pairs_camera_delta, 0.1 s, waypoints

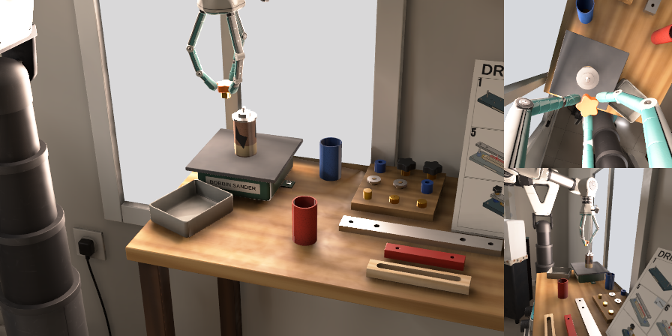R -49 -157 1508, 4 88 47, -51 42 -75, 30, tips 0 -20 199, 20 10 199, -19 11 199. Camera 777, -3 -88 -47

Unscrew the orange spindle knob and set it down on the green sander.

position x=-28 y=+30 z=+17 rotation rx=+0.2 ry=+0.5 rz=+0.4 grip=-15 thumb thumb_x=+0 thumb_y=+11 thumb_z=-3 index index_x=-14 index_y=-9 index_z=-5 middle middle_x=+13 middle_y=-9 middle_z=-5
